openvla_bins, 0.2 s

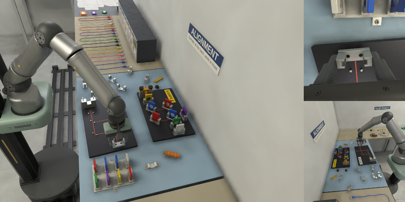R -155 186 988, -6 74 67, -94 18 -29, 57. Base. Camera 869, 7 -74 -67

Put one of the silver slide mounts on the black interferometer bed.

128 129 130 128 128 128 109 128 128 128
